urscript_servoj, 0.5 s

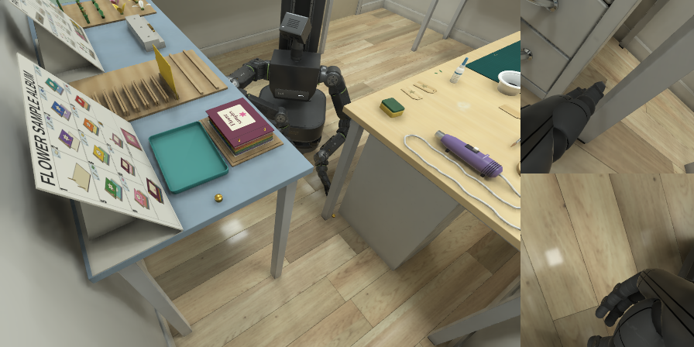R joints 102 22 -115 119 -99 50 27, 414 46 265, 27 78 -57, -18 -54 -82, 18, tips 13 24 105, 20 55 105, 5 55 105, -8 34 56, -18 33 50. L joints 9 33 -36 96 -31 -45 172, 575 217 133, 85 -47 -24, -38 -86 33, 25, tips 47 -87 62, 22 -120 81, 4 -129 86, -15 -121 82, -33 -101 74. Torso joints 51. Base. Camera 1530 57 1368, -63 -11 -77, -17 98 1
servoj([1.7842, 0.3905, -2.0088, 2.0706, -1.7229, 0.8791, 0.4791]) # right
rq_move(198) # right
set_thumb([0.013, 0.024, 0.105]) # right
set_index([0.020, 0.055, 0.105]) # right
set_middle([0.005, 0.055, 0.105]) # right
set_ring([-0.008, 0.034, 0.056]) # right
set_little([-0.018, 0.033, 0.050]) # right
servoj([0.1606, 0.5685, -0.6335, 1.6758, -0.5456, -0.7776, 2.9957]) # left
rq_move(176) # left
set_thumb([0.047, -0.087, 0.062]) # left
set_index([0.022, -0.120, 0.081]) # left
set_middle([0.004, -0.129, 0.086]) # left
set_ring([-0.015, -0.121, 0.082]) # left
set_little([-0.033, -0.101, 0.074]) # left
set_torso([0.051])
set_base([0.000, 0.000, 0.0000])

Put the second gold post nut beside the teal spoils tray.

rq_move(197) # right
set_little([-0.018, 0.033, 0.049]) # right
servoj([0.1501, 0.5205, -0.5799, 1.6190, -0.5692, -0.7309, 2.9759]) # left
rq_move(178) # left
set_thumb([0.047, -0.087, 0.063]) # left
set_middle([0.003, -0.128, 0.085]) # left
set_little([-0.033, -0.101, 0.075]) # left
set_base([0.000, 0.000, -0.0001])
